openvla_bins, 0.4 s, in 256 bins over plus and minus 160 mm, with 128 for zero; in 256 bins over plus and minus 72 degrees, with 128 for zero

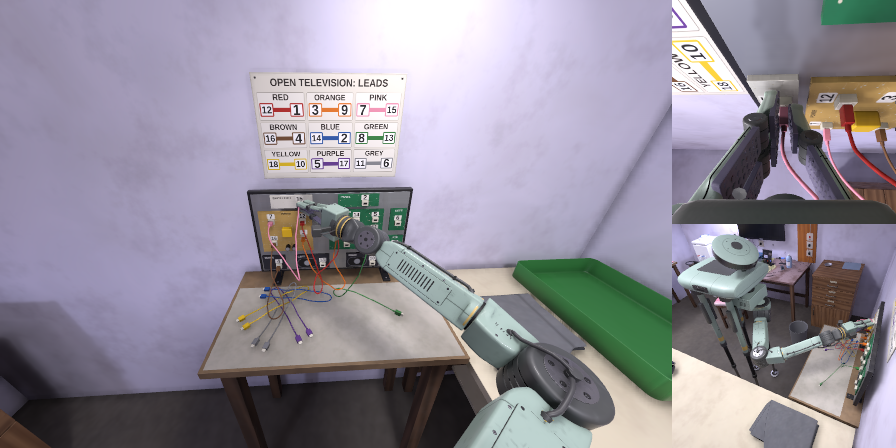R -93 -50 678, -73 -37 57, -8 88 47, 8. Base. Head -3 27. Camera 566, 0 -89 -45

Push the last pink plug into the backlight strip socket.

128 128 128 128 128 128 47 128 128 128 128 128
